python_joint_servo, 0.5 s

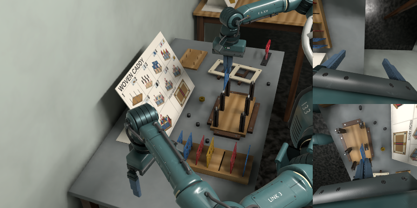R joints 127 37 -113 99 -61 87 -47, 447 -167 212, 0 0 -100, 98 21 0, 2. L joints 130 70 -113 98 105 -103 27, 417 399 214, 0 0 -100, 0 100 0, 110. Torso joints 279. Base. Camera 31 855 954, 46 -62 -63, -83 -55 -8
right.servo_j([2.223, 0.651, -1.971, 1.726, -1.071, 1.523, -0.819])
right.gripper.move(0.002)
left.servo_j([2.271, 1.219, -1.966, 1.706, 1.838, -1.804, 0.472])
left.gripper.move(0.110)
torso.move(0.279)
base.move(0.000, 0.000, 0.000)

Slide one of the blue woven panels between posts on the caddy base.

right.servo_j([2.189, 0.718, -2.005, 1.685, -1.129, 1.522, -0.922])
right.gripper.move(0.000)
left.servo_j([2.272, 1.219, -1.965, 1.706, 1.838, -1.806, 0.472])
